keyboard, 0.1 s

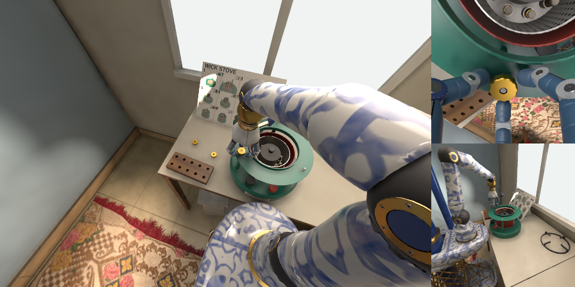R 93 506 311, 0 100 1, -9 1 -100, 35, tips 0 -25 147, 22 13 147, -22 13 146. Base. Camera 1514, 0 83 56, 100 1 0

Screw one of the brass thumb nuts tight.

> d1 f1 e1 x4 thumb 0 4 0 index -3 -2 0 middle 2 -1 0
